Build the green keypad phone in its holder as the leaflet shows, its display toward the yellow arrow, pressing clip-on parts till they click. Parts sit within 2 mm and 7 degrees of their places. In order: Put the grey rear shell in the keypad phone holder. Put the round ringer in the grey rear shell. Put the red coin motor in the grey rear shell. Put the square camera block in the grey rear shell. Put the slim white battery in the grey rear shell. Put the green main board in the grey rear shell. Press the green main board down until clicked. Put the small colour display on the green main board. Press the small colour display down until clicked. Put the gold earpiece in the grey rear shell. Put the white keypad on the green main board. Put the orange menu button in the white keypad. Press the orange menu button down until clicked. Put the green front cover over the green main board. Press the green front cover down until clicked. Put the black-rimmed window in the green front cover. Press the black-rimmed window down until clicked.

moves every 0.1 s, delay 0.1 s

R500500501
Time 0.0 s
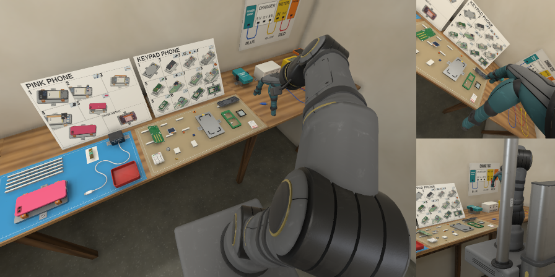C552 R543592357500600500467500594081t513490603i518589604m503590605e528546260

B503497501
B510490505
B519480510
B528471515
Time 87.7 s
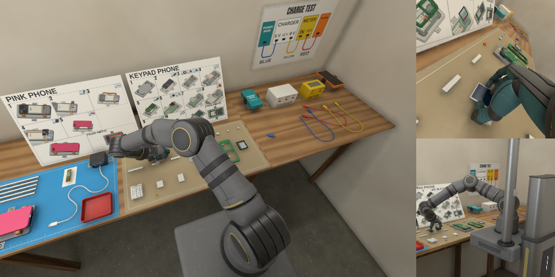C552 R448674353494599514594501534020t513516590i514560592m505536562e492588315

Rt501505499i501495499m500500497
Ri501494499m500500497
Rt500505498i501493498m500500497
Rt500506498i501492497
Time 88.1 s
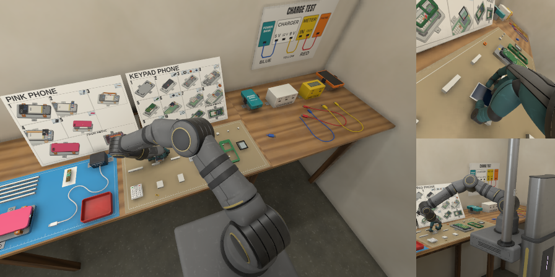C552 R448674353494599514594501534019t514517591i514560592m505536559e492588315

R500500501t500507498m500500497
hold
hold
R501496500m500501498
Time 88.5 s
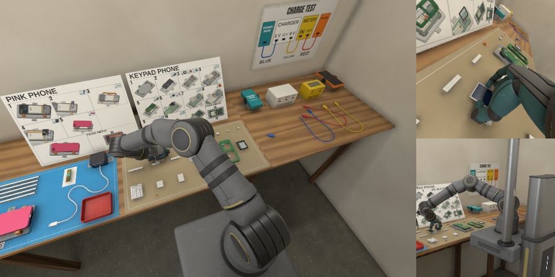C552 R448674353494599514594501534019t514517591i514560592m505536555e492588315

R501491500
R503482501501500500500
R508476502
R522477505503500501500
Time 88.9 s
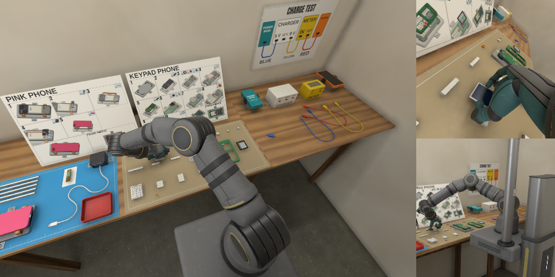C552 R449670353494599515594501534020t514517591i514560592m505537554e493587314

R537483507505500502500e530471501
R550491510507500502500
R556496511508500502500
R558499511508500502500
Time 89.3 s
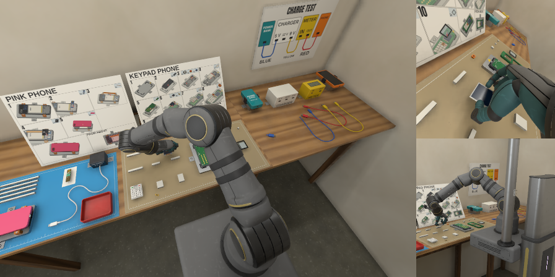C552 R461664356492597521594501534020t514517591i514560592m505537554e501577314

R558500511508501503500
R557500511507501503500
R555500511507501502500
R550502510507500502500
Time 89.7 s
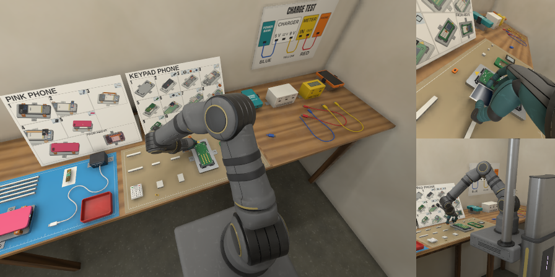C552 R480664360488595530594501533020t514517591i514560592m505537554e512568312

R542503508506500501500
R529506506504500501500
R517508503
R507507502
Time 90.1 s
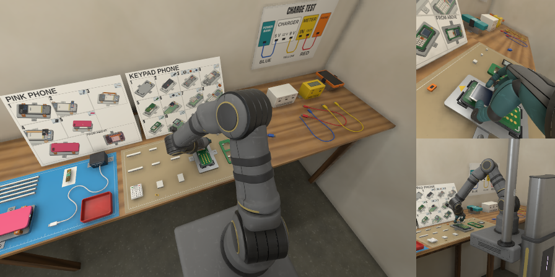C552 R492665363487592536594500534020t514517591i514560592m505537554e518563309

hold
hold
hold
R500502500
R500505499501499500500
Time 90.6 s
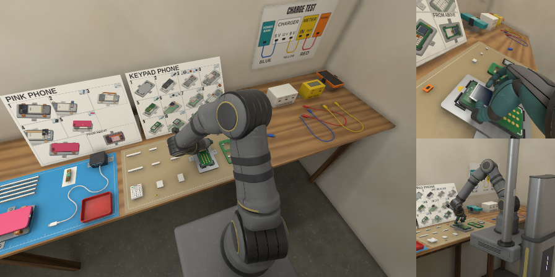C552 R494667364487592537594500533020t514517591i514560592m505537554e519564310

R500506499
R500506500
hold
hold
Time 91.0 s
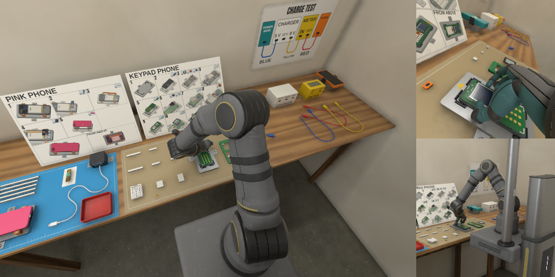C552 R494669363487592537594500534020t514517591i514560592m505537554e518565310

hold
Rt499505498i501494498m500500499
Rt500502499i501498499m500500499
Rt500499500i500501500m500500501
Rt500498500m500500501
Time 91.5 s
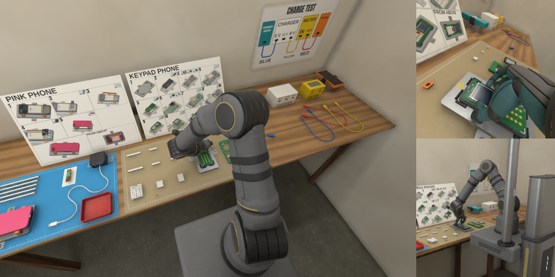C552 R494669363487592537594500534020t514517591i514560592m505537553e518565311

Rt499497500i499502500
Rt500497500i500503500
Rt500499500i500503500
Ri500502500m500499504
Rm500499506
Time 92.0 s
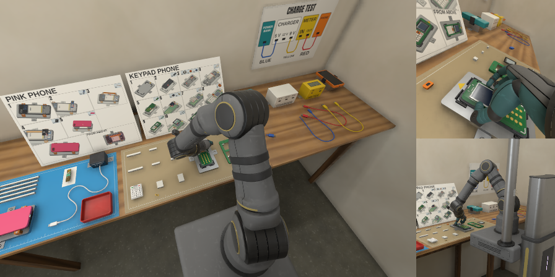C552 R494669363487592537594500534024t514514591i514563592m505537554e518565311

Rm500499506
Rm500500505
R501498500
R501497500498500500500
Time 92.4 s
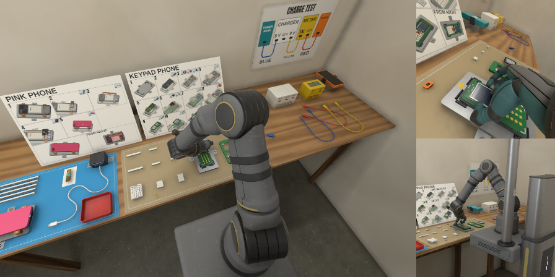C552 R494669363487592537594500534024t514514591i514564592m505536560e518565311

R500494502491500497500
R500493503482500493500
R499492504475500490500
R499493504473500491500
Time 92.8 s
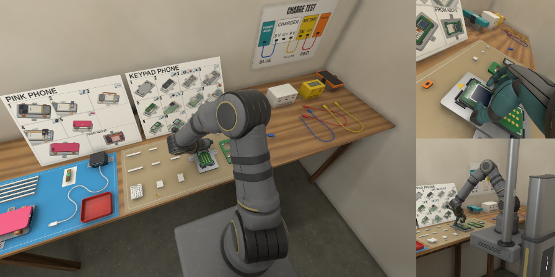C552 R494668364490595529594500534024t514514591i514564592m505536562e519565311

R499496502479500494500
R500498501
hold
hold
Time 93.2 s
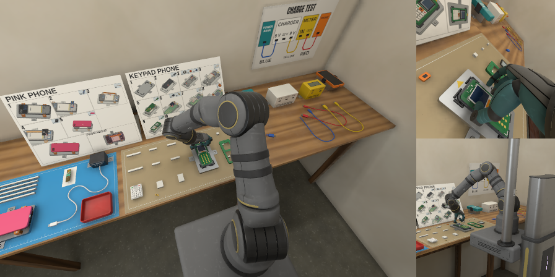C552 R494666363498600506594500534024t514514591i514564592m505536562e519569314

hold
R500501500498500499500t500503500i500497500
R500502499497500498500t500509500i500495500
R500502498497500498500t501510500i500495500
R501502498i501495500
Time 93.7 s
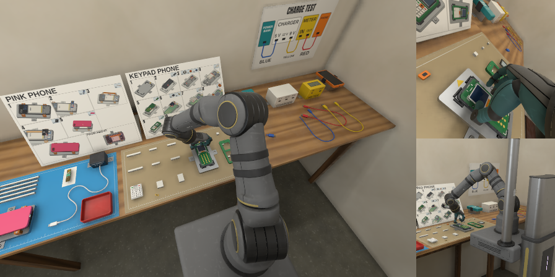C552 R494667363499600502594500534020t514517591i514562592m505536562e519569315

R500503498t500500499i500495500
R500503498t500498499i501496500
R500504498t500499500i500497500
R501505499t500502500
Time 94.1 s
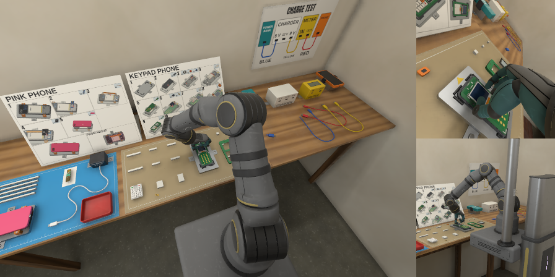C552 R494667363500600501594500534011t514523591i514556592m505536562e519570316

R501506500t500500499i500498500
R500506500t500503499i501496499m500500499
R500506500t500500499i500499500m500500501
R500507500t500503500i500498500m500500499
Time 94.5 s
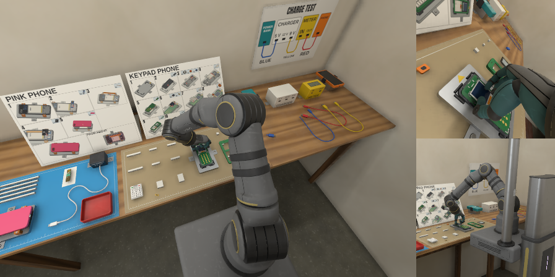C552 R494669362500600501594499534010t514523590i515554591m505536562e519571316

Rt500505499i500496499m500500498
R500506500499500500500t501506499i501495499
R500502500m500500497
R499498500i500498500m500500497
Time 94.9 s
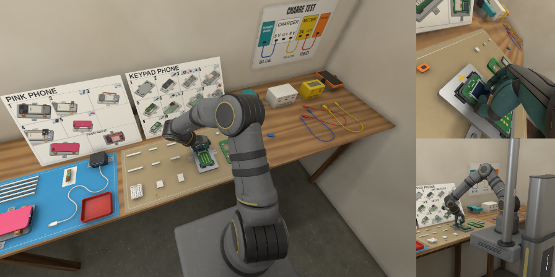C551 R498666376500600501594499535005t514527589i515551589m505536560e522568330

R499491500t500500501i499501501
R500485500i499503501m500500497
R501486500t499495502i499505502m500500505
hold
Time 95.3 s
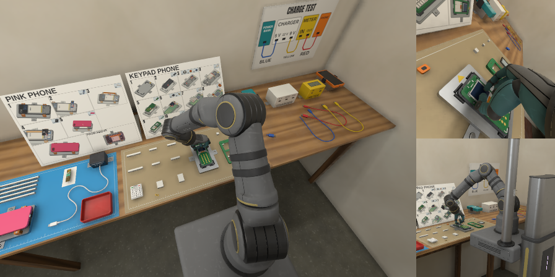C552 R494668362500600500594500534002t515529589i515550590m505536557e519570315

Rt500497501
hold
hold
R497497497500495500500
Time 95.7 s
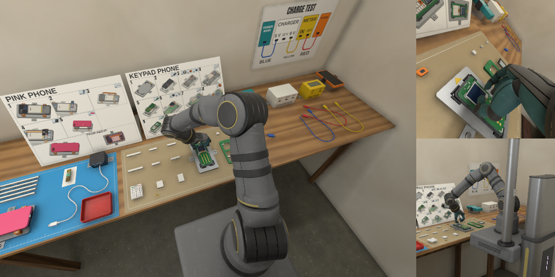C552 R494666362500600500594500534008t515525590i515554591m505536562e519569315

R493494492500488500500
R487494485500477500500e504486488
R482496478500468500500
R479499474500462500500
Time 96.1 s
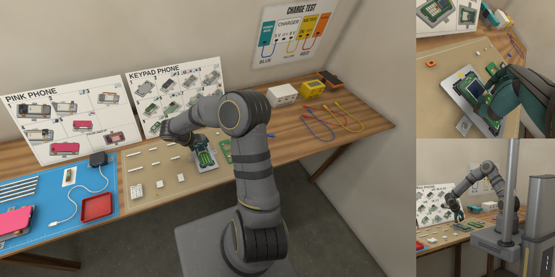C552 R491664359500600500587500549008t515525590i515554591m505536562e520567312

R477499473500459500500
R477500472500459500500
R478500472499459500500
R478500472499459500500
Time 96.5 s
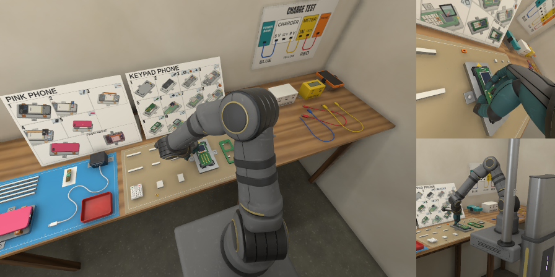C552 R483664350500600501554499584008t515525590i515554591m505536562e520560306

R478500473499459500500
R478500473500459500500
R478500473500459500500
R478500472499459500500
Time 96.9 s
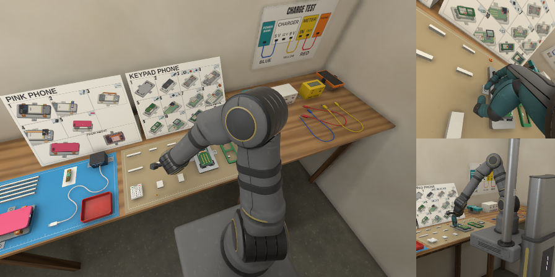C552 R476664340500600501508499600008t515525590i515554591m505536562e521556299

R477500472499460500500e506493488
R477500473499460500500e506495492
R476500475499459501500
R475500475499459501500
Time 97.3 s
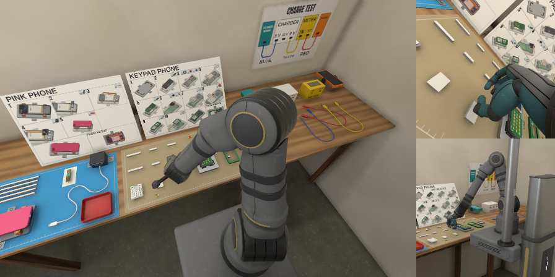C552 R468664331501600501461500592008t515525590i515554591m505536562e522553294

R476500475499459500500
R478500473500459500500
R480500471500459500500
R480503472499460501500
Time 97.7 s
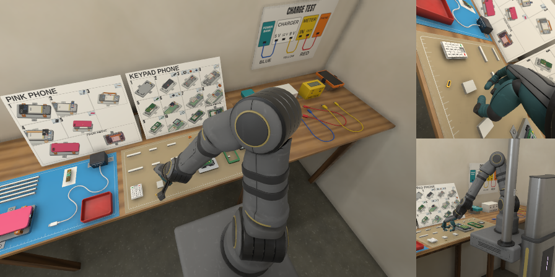C552 R459664322501600501422500563008t515525590i515554591m505536562e524553294

R480507475499462501500
R485513483499473501500
R492516492
R497512497500495500500
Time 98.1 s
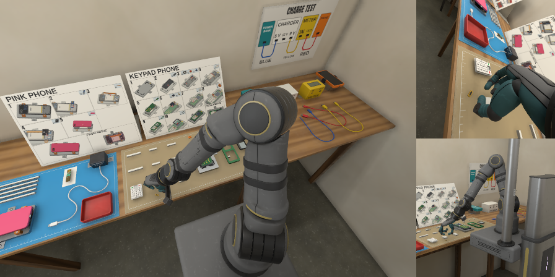C552 R454667313500600500404500528008t515525590i515554591m505536562e526557302

R499506500
hold
hold
hold
R499505498500499501500
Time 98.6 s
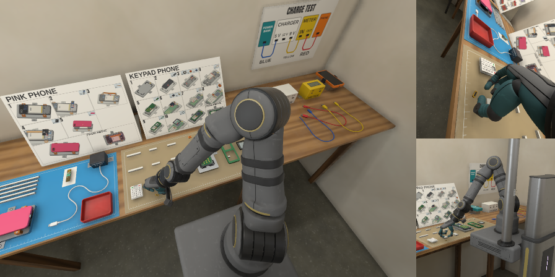C552 R453670313500600500403500525008t515525590i515554591m505536562e526560306

R498510496e501512514
R498513496e500514517
R499512497499499500500
R500508498
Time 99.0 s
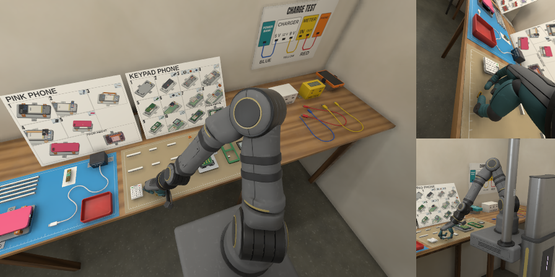C552 R452672312500600500403500525008t515525590i515554591m505536562e526563309

hold
R500501500
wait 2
Rt500505500i501496500
hold
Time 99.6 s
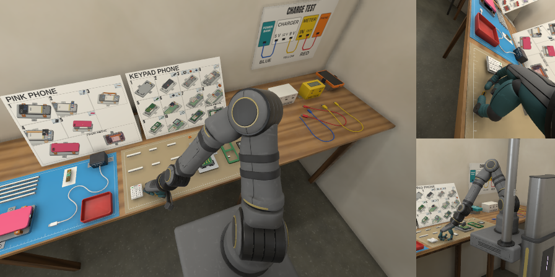C552 R452675311500600500403500524008t515525590i515554591m505536562e525565312

Ri500496500
Ri500496500
Rt500499499i500499499
Rt500501498i500497498m500500498
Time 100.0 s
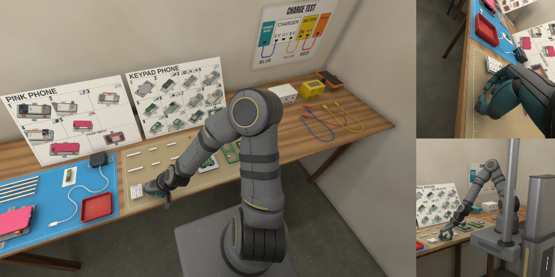C552 R452675311500600500403500524003t515528591i515551592m505536562e525565312

Rm500500497
Rt501504499i501496499
Rt501504499m500500497
Rm500500497
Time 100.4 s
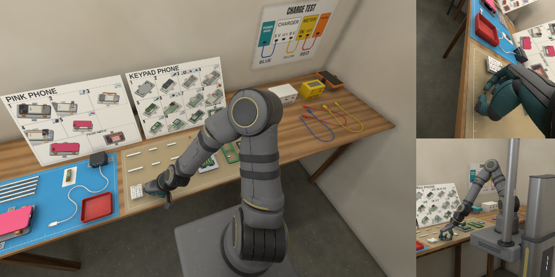C552 R452675311500600500403500524004t515527590i515550591m505536559e525565312

Rt500503499i500497499
Rt500502499i500498499m500500498
hold
R501496500
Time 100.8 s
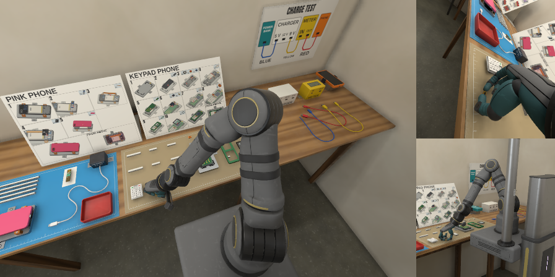C552 R452675311500600500403500524004t515527590i515550591m506537557e525565312

R501490501
R501480503
R504474506500499500500
R513475518500495500500
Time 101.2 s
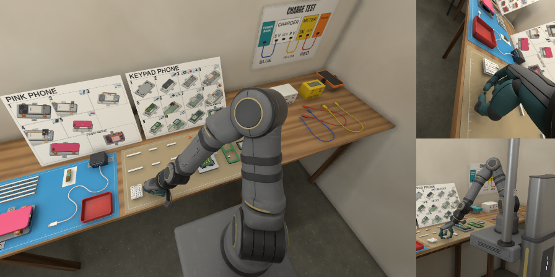C552 R452670312500600500403500524004t515527590i515550591m506537556e526562309

R523481532500491500500
R530490544500488500500
R534496549500486500500
R535499550500486500500t500503499i500497499
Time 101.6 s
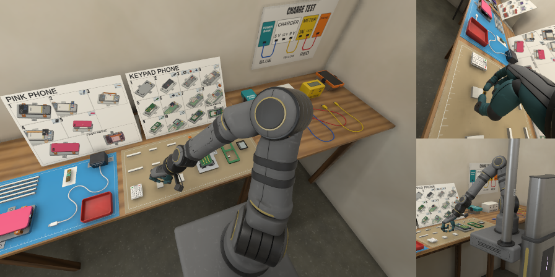C551 R464661335500600500401500513004t515527590i515550591m506537556e539555318

R535500550500486500500t500504499
R535500550500486500500t500504498i501496498m500501499
R535500550500486500500t500505498m500501498
R535500550500485500500
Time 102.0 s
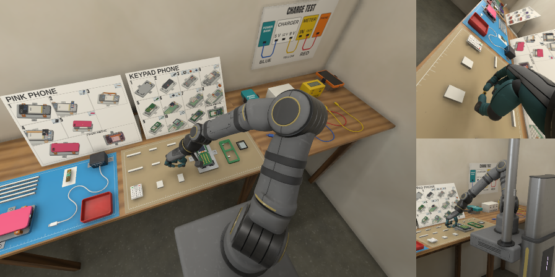C552 R471664339499600500400499496004t515528590i515550591m506537556e545565309

R535500550500486499500i501495498m500500498
R534500550500486499500
R534501549500487499500
R531502544500488500500
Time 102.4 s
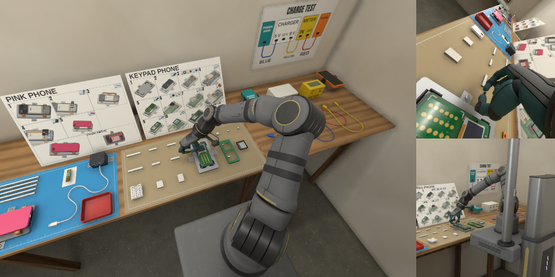C552 R483664356500600500402499479004t514528590i516550592m506537553e550574315

R526504537500489500500
R517507525
R509509514500496500500
R504508506
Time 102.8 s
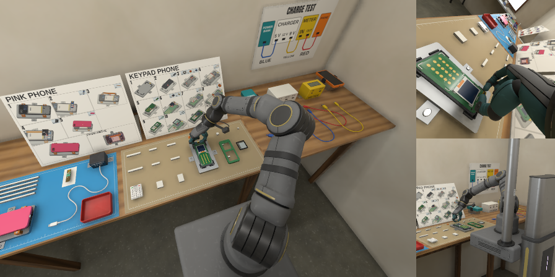C552 R491666368499600499405499468004t514528590i516550592m506537553e551582320

Rt501503498i500497498
R500501500501500499500t501502499i500498499m500500501
Rm500500502
Rm500500503
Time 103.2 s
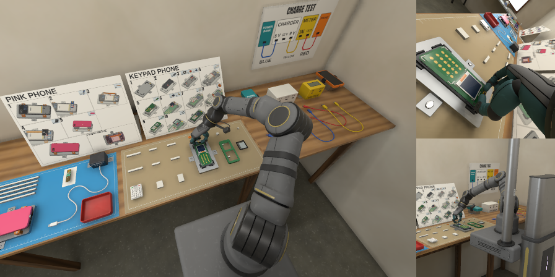C552 R492668369500600500405500468004t515527590i515550592m506537554e551584321

R500500500
R500501500500499500500
R499503499500498500500
R498504499
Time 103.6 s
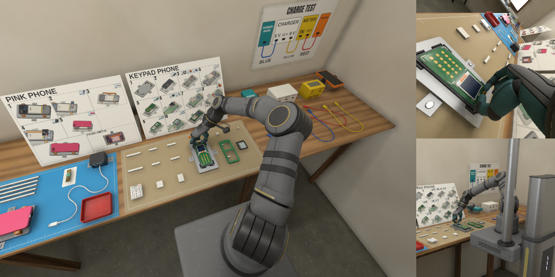C552 R492668369500600500406500467004t515527590i515550592m506537556e551584321

R498505499
R499504500
hold
hold
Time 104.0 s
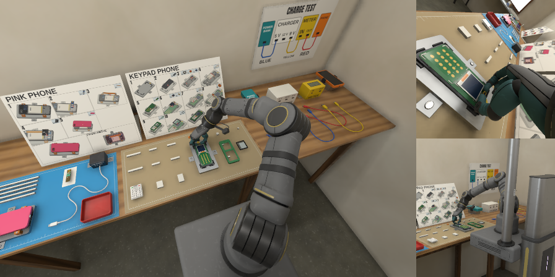C552 R491669369500600500406500466004t515527590i515550592m506537556e550585322

hold
Rt500501500i500499500
Rt500500501i500500501
Rt500499500i500501500
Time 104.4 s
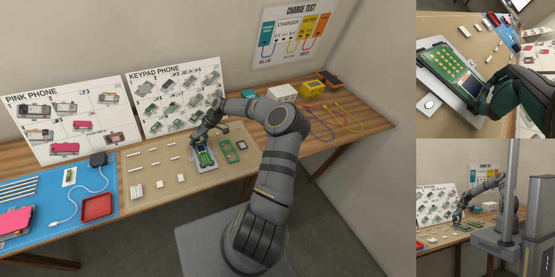C552 R491670369500600500406500466004t515527590i515550592m506537556e550585322

Rt500498500i500502500
Rt500497500
Ri500502500
hold
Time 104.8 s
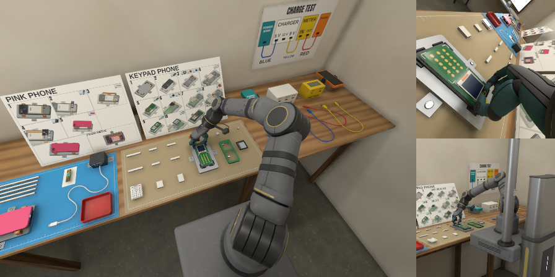C552 R491670369500600500406500466006t515526590i515551592m506537556e550585322

Rt500498500
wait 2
Rt500500501
R500498500t500501500
R500495502
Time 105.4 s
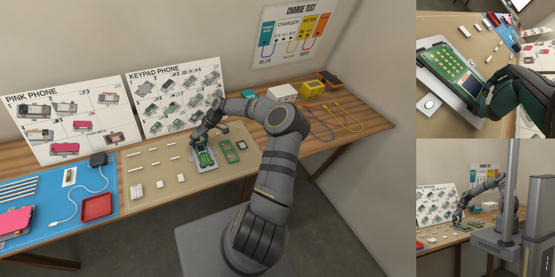C552 R491670369500600500406500466009t515524590i515552592m506537556e550585322

R499491504
R498490505t500501500i500501500m500499503
R498492504m500499504
Rm500500505
